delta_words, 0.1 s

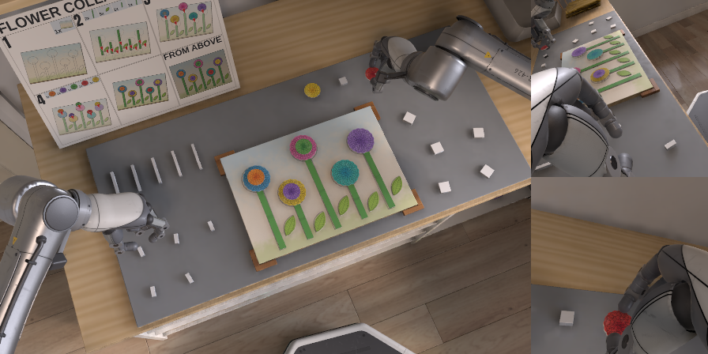R 229 1025 574, -28 96 1, 2 0 100, 13, tips 16 30 122, 18 73 124, 7 47 74, -11 45 66. L -219 940 187, 12 96 -26, -91 0 -41, 9, tips 17 -33 122, 18 -69 124, 7 -47 80, -11 -43 71. Base. Camera 1089, 0 95 31, 100 0 0

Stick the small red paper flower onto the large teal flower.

R left 15 up 3 near 47 cw 1 close 13t500503499i501497499m500500500r500500500 L right 0 open 1t500499500i500500500m500499500r500500500 B500500500
